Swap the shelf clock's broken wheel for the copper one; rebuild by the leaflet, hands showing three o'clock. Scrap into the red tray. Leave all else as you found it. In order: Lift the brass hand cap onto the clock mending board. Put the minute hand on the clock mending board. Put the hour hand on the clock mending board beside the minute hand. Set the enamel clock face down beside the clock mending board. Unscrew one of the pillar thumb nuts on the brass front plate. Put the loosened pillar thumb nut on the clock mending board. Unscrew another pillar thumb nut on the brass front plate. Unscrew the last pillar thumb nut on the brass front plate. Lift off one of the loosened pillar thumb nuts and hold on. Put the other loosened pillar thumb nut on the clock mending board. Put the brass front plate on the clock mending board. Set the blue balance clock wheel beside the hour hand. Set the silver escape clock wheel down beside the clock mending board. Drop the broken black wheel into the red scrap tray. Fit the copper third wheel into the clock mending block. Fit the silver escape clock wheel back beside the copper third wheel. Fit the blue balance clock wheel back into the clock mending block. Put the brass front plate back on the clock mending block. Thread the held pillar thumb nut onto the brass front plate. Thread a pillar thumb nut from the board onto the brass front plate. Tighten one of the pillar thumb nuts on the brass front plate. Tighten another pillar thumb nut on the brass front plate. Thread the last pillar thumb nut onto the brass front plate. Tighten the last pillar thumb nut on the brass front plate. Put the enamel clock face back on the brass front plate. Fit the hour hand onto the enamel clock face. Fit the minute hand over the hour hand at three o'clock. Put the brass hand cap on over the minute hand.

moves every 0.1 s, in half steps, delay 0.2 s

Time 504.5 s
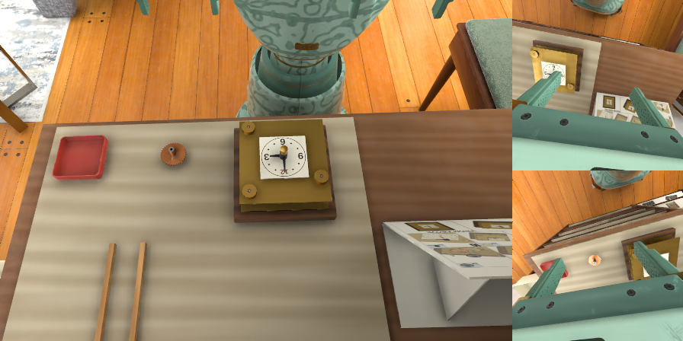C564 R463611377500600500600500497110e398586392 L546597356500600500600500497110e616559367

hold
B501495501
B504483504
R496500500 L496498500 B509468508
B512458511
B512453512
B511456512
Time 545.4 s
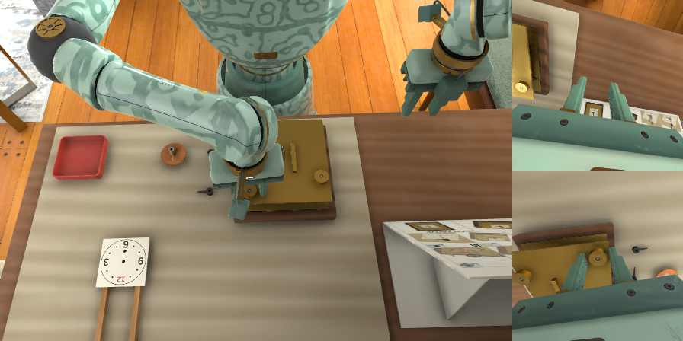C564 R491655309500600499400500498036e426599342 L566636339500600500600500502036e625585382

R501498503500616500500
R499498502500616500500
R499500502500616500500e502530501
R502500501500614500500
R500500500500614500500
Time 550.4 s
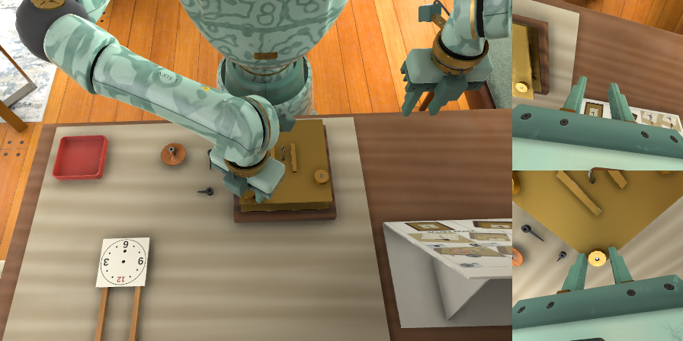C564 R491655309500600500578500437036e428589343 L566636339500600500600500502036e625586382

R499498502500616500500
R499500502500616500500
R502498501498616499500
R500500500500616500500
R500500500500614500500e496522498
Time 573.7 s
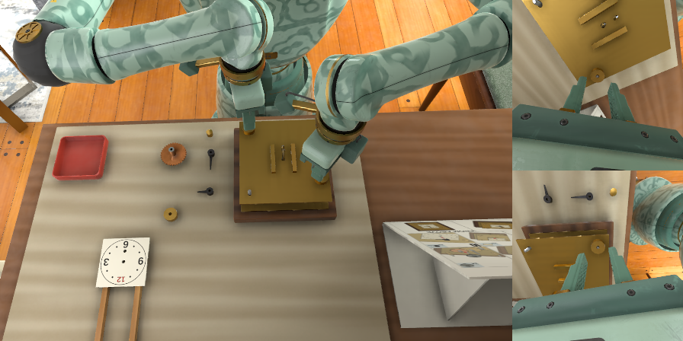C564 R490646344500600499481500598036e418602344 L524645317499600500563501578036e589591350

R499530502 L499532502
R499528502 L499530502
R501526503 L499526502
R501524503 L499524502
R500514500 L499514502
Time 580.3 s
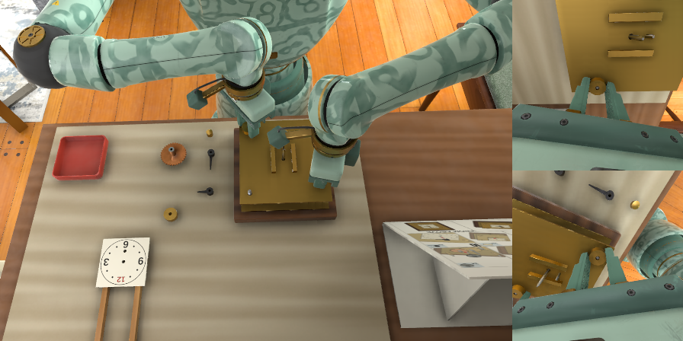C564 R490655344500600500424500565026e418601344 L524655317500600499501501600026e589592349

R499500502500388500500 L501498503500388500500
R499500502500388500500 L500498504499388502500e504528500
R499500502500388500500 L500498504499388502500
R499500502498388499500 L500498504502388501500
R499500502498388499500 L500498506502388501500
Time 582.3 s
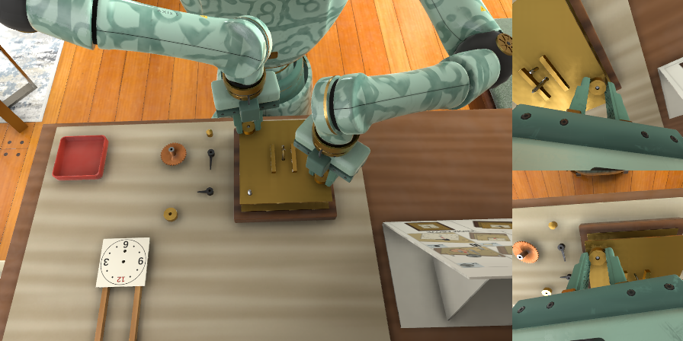C564 R490655344500600499598500522026e421578347 L525655317500600500580500439026e587617350

hold
L499498502500500500500
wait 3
R499500502500550500510 L497498501499552502510
R499500502500598500500 L496498500500600500500
R500498500498614499500 L498498499500614500500
R500498500498614499500 L500498500500614500500
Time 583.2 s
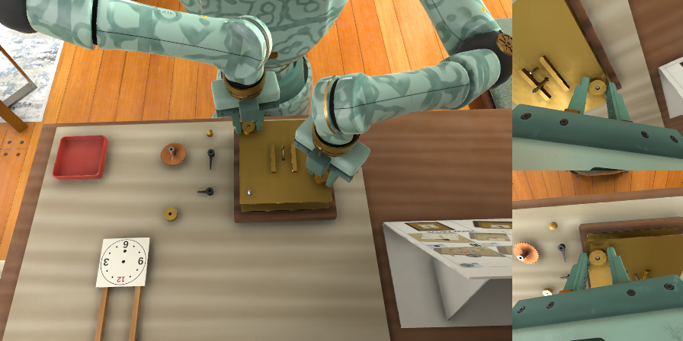C564 R490655344500600500600500496036e421580346 L524655317500600499561500421036e588615350

R500498500500614500500 L500498500498614499500
R499500502500614500500 L499498502499614497500
R499500502500616500500 L501500503501616498500
R501500503500614500500 L501500503501614498500
R502500501498614499500 L500498500500614500500
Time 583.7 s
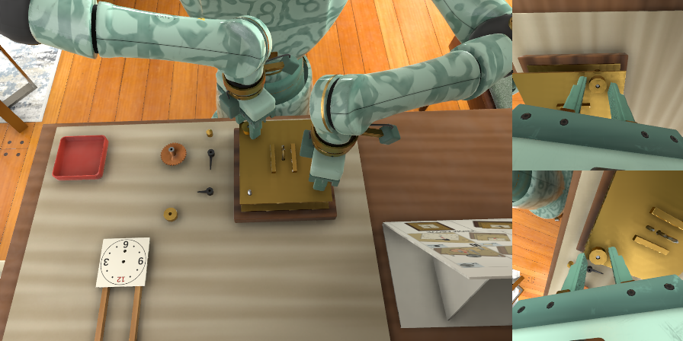C564 R490655344500600499542499409036e420585346 L524655317500600499457499410036e589606349

R500498500498614499500 L500498500500614500500
R500498500500614500500 L500498500500614500500
R499500502500614500500 L499498502500614500500
R499500502500614500500 L499498502498612499500e500484500
R499500502500614500500 L499498502498614499500
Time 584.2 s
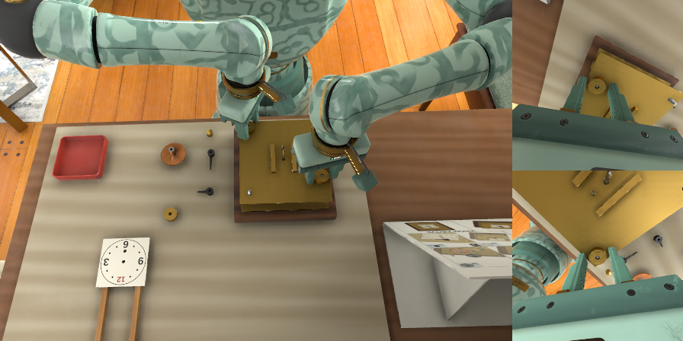C564 R490655344500600499447499415036e419589345 L524655317500600499401500487036e589600349

R500498500500614500500 L502500501501614498500
R500498500500614500500 L502498501501612498500
R499500502500614500500 L499498502500614500500
R501500503500614500500 L499498502500616500500
R502500501500612500500 L500498500500612500500
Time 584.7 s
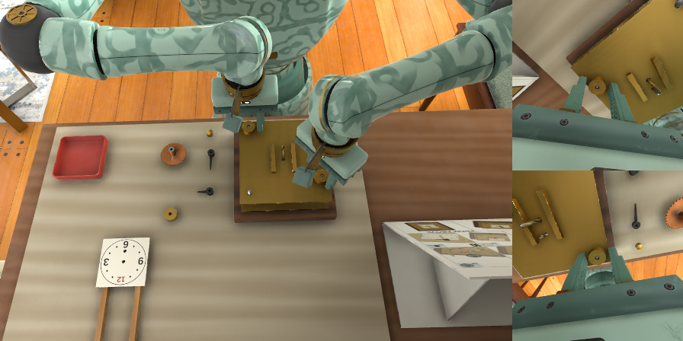C564 R490655344500600500400500509036e418596344 L524655317500600499442501582036e589595349

R500498500499616502500 L499500502500614500500
R499498502499616502500 L501500503500616500500
R499500502500614500500 L501498503501614498500
R500500500500612500500 L500498500499612497500
R500500500500604500500 L500500500500606500500
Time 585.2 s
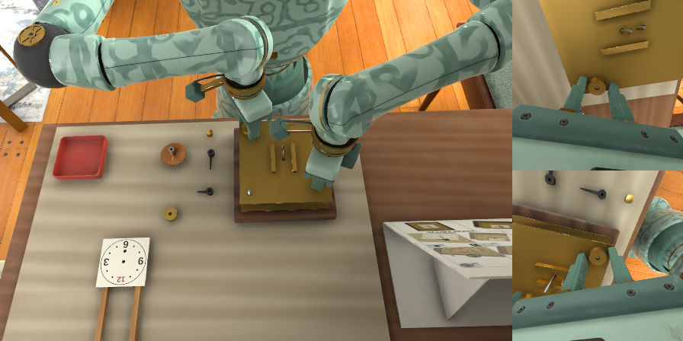C564 R490655344499600499463501593036e418605344 L524655317499600499548501588036e588589350

R501500503500564500500 L499498502500564500500
R501500503500522500500 L499498502500522500500
hold
R499498502500500500500
hold
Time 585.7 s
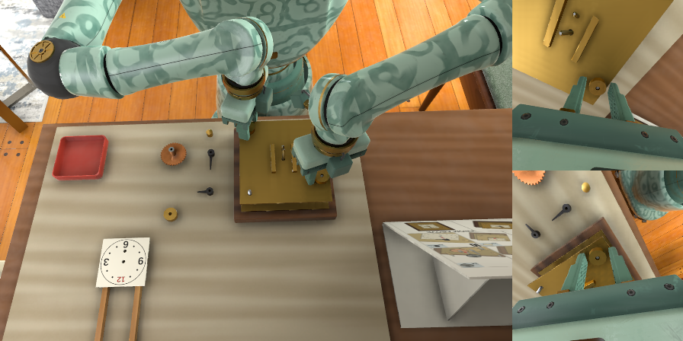C564 R490655344500600499534501594036e418611345 L524655317500600499594501534036e587586350

R500498500500492500464 L500498500500492500464
R500500500500450500500 L500498500500450500500
R500500500500406500500 L499498502500408500500
R499500502500388500500 L499498502499390502500
R499500502498386499500 L499498502499386502500e507524499
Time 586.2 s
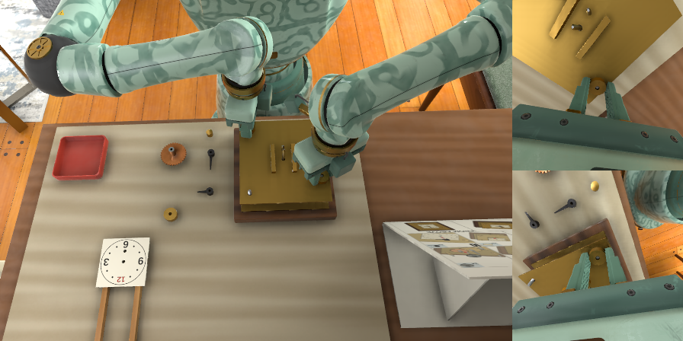C564 R490655344500600500509501600026e418609344 L524655317500600499582500557026e587587350

R499500502498386499500 L499498502499386502500
R499500502499386502500 L499498502499386502500
R499500502497386501500 L501498503499384502500
R499500502498386499500 L501498503499384502500
R499500502500386500500 L501498503500386500500
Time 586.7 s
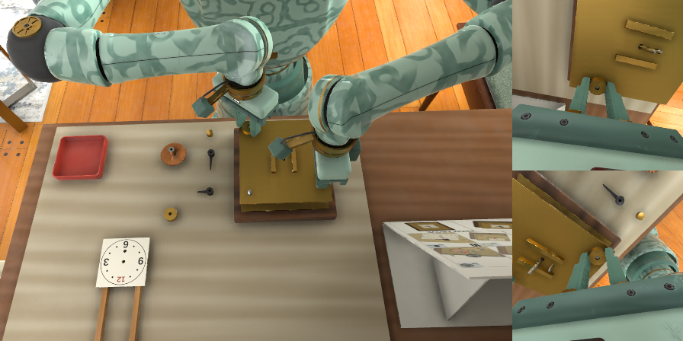C564 R490655344500600499415500553026e418600344 L524655317500600499487501599026e588592349

R499500502500386500500 L500498504500386500500
R499500502500386500500 L500498504500386500500
R499500502498386499500 L500498504499388502500
R499500502498386499500 L498498504499386502500
R499500502500384500500 L498498504501384503500
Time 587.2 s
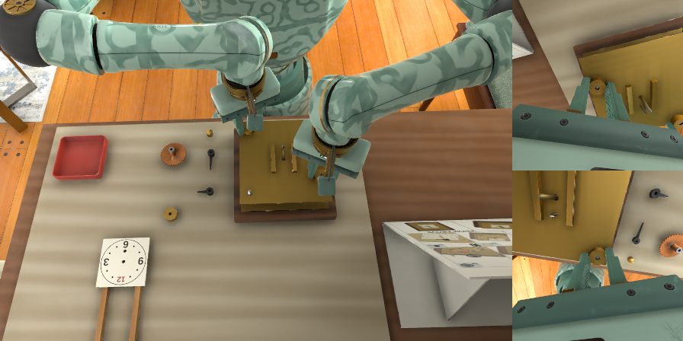C564 R490655344500600500414500449026e418592345 L524655316500600499406500533026e589597349

R499500502499384502500 L498498506501386503500
R499500502499386502500 L498498506501388503500
R499500502500386500500 L496498505500386504500
R499500502500388500500 L496498505500386504500
R499500502500386500500 L497498503500386504500
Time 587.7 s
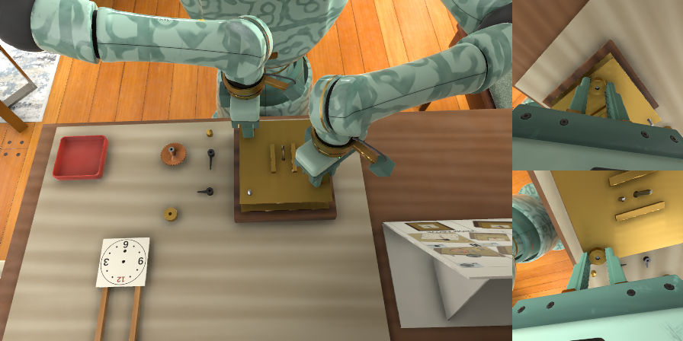C564 R490655344500600499508500400026e420585345 L525655316501600499428500431026e589603349

R499500502500386500500 L497498503498386504500
R499500502500386500500 L495498502499386502500e495536502
R499500502500384500500 L495498502499386502500
R499500502500386500500 L496498500498386504500
R499500502500392500500 L496498500498394504500
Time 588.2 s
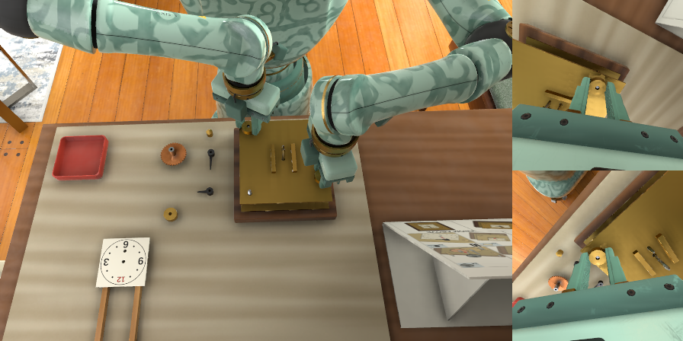C564 R490655344500600499592500461026e421580346 L525655317501600500529499404026e588611349

R499500502500434500500 L496498500498436504500
R499500502500478500500 L496498500499478502500
hold
hold
L499498502500500500500
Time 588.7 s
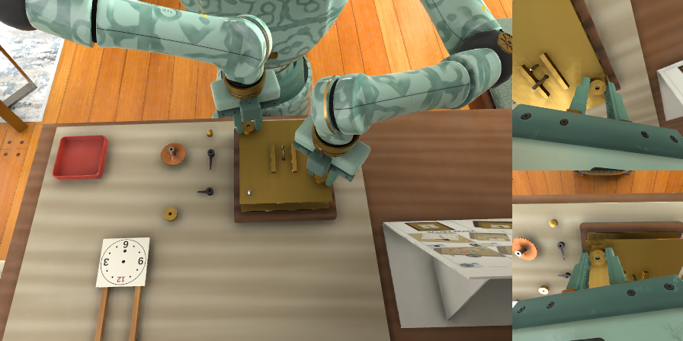C564 R490655344500600499597500523026e422578347 L525655317500600500580500440026e587616350

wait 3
R499500502500548500510 L497498501499550502510
R499500502500598500500 L496498500499600502500
R499500502500614500500 L496498500498614499500
R500500500500614500500 L500498500499614497500
R500500500500614500500 L502498501501614498500
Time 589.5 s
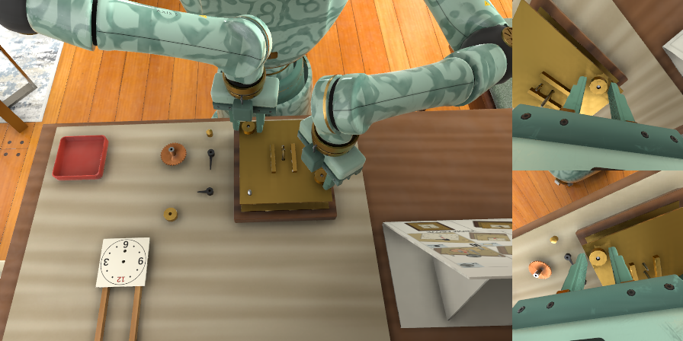C564 R490655344500600499597500475036e421579347 L524655317500600499543500410036e588614350

R500498500498614499500 L502498501500614500500
R499498502498614499500 L499498502500614500500
R502498501500614500500 L499498502501614498500
R499500502500614500500 L500498500501614498500
R500500500500614500500 L500500500500614500500
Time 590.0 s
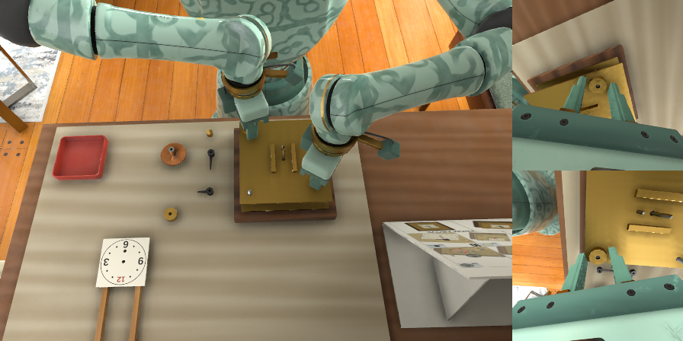C564 R490655344500600499522499403036e420584346 L524655317500600499439499421036e589605349

R499500502500614500500 L501500503500614500500
R500498500500614500500 L501498503500612500500
R499500502500614500500 L499498502500612500500
R501500503500612500500 L500498500500612500500
R502498501499614502500 L500498500498614499500e500488500
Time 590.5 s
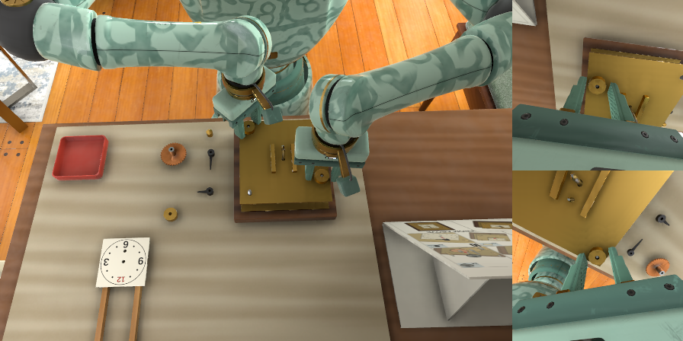C564 R490655344500600500423500436036e418590345 L524655317500600500402500518036e589598349

R500498500499614502500 L499498502498614499500
R500500500500614500500 L501498503500614500500
R499500502500614500500 L501498503501614498500
R499500502500616500500 L500498500501616498500
R499498502498614499500 L500500500500614500500
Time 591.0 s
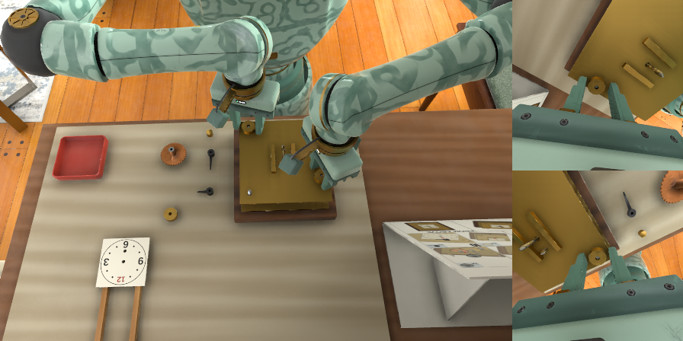C564 R490655344500600500413500549036e418599344 L524655317500600499482501598036e589592349

R500498500500614500500 L500500500500614500500
R502500501500612500500e504522502 L501498503501612498500
R501500503500612500500 L499498502501612498500
R499500502500606500500 L499498502500606500500
R500500500500566500500 L500500500500566500500
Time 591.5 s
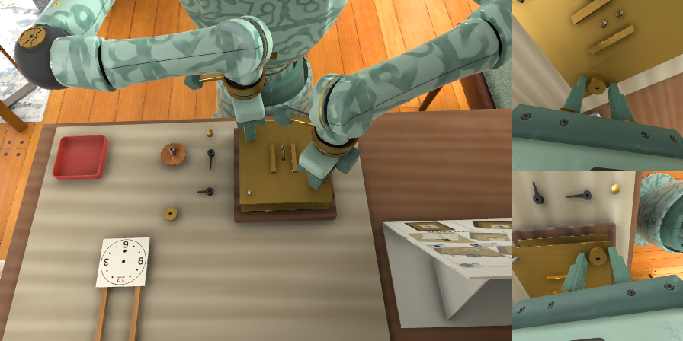C564 R490655344500600499504501600036e418606344 L524655317500600499579500561036e588587350

R502500501500522500500 L500500500500522500500
hold
R499498502
R499498502500490500464 L501498503500492500464
R499498502500450500500 L501498503500450500500
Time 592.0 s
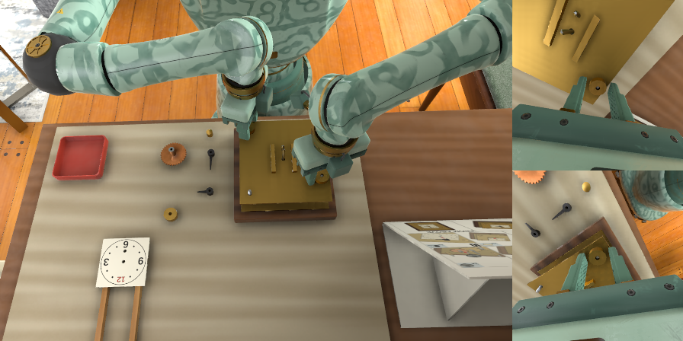C564 R490655344500600499533501594036e418609344 L524655317500600499594501535036e587586350

R499500502500408500500 L500498500500408500500
R499500502500390500500 L500498500500390500500
R499500502499386502500 L500498500499386502500
R499500502499386502500 L499498502499386502500
R499500502499386502500 L501498503500386500500
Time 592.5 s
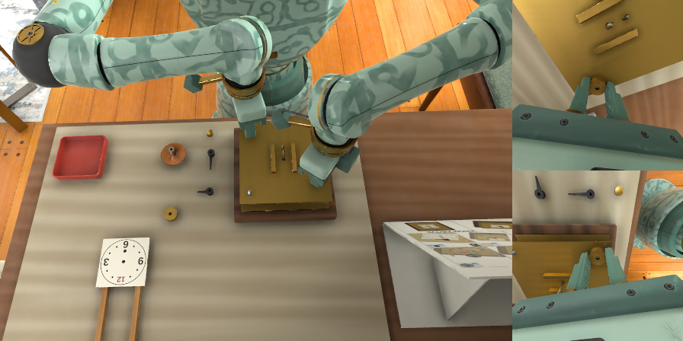C564 R490655344500600499465501594025e417604344 L524655317500600499549501587025e588588350

R499500502500386500500 L501498503499386502500e505524498
R499500502500386500500 L501498503499388502500
R499500502500388500500 L501498503500388500500
R499500502498386499500 L500498504500386500500
R499500502498388499500 L500498504499388502500
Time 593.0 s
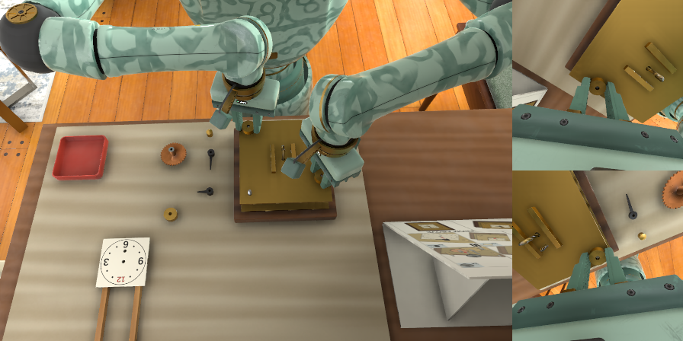C564 R490655344500600500400500500025e418594344 L524655316500600499436501577025e589595349

R499500502500386500500 L500498504500386500500
R499500502500386500500 L500498504502386501500
R499500502500388500500 L498498506501388503500
R499500502500384500500 L498498506501386503500
R499500502498386499500 L498498506501388503500
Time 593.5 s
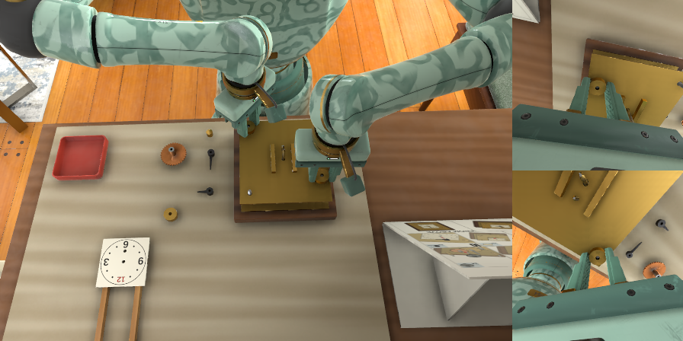C564 R490655344500600500454500411025e419587345 L525655316500600499402500478025e589600349

R499500502500388500500 L496498505501386503500
R499500502500386500500 L496498505501386503500
R499500502500386500500 L497498503498386504500
R499500502500386500500 L497498503498386504500
R499500502500386500500 L495498502498386504500e497536503
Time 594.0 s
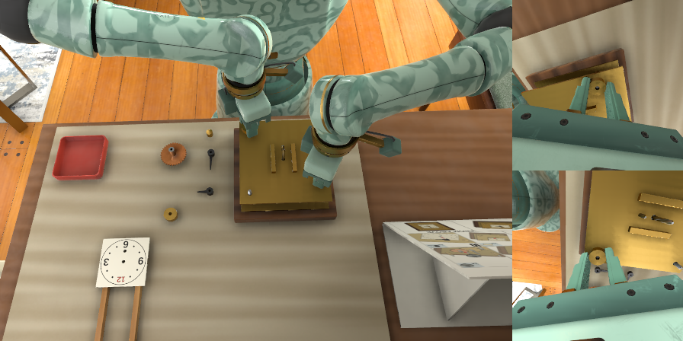C564 R490654344500600499558500418025e420582346 L525655317501600499475499403025e589606349

R499500502500386500500 L495496502498388504500
R499500502500386500500 L496496500498388504500
R499500502500394500500 L496496500498394504500
R499500502500436500500 L496496500499436502500
L496498500499480502500
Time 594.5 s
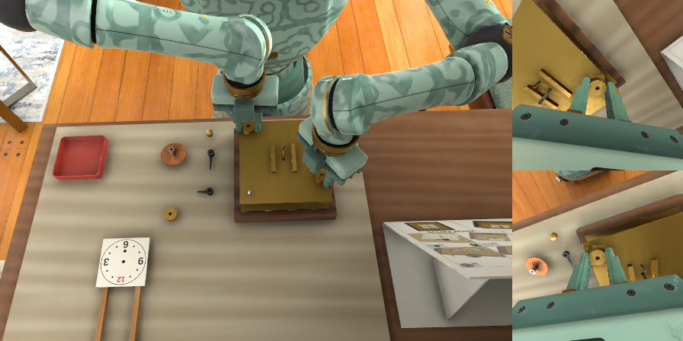C564 R490654344500600499600500503025e421578347 L525655317500600500566500425025e588613350

hold
R499500502500500500500
hold
L499498502500500500500
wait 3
R499500502500548500510 L497498501499550502511
R499500502500596500500 L496498500499598502500
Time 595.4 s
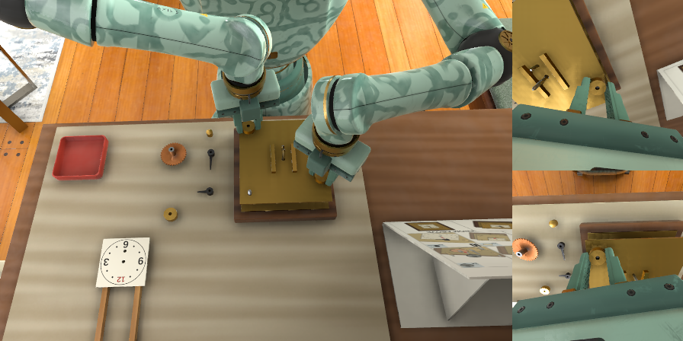C564 R490654344500600499598500521025e422577347 L525655317500600500579500439025e587615350

R500500500500612500500 L498498499498612499500
R500498500500614500500 L500498500499614497500
R500498500498612499500 L499498502501612498500
R499498502498614499500 L499498502500614500500
R501500503500612500500 L502500501500612500500
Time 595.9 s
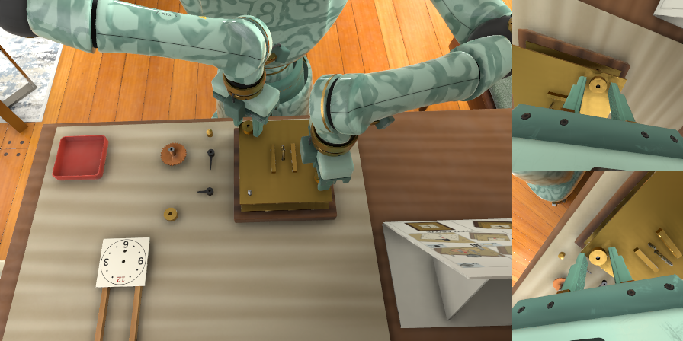C564 R489655344500600499569500428035e420581346 L524654317500600499489499401036e589607349

R501500503500612500500 L502500501501612498500
R500498500498612499500 L500498500501612498500
R499500502500612500500 L499498502500612500500
R500498500500612500500 L501498503500612500500
R500498500500614500500 L502498501500612500500
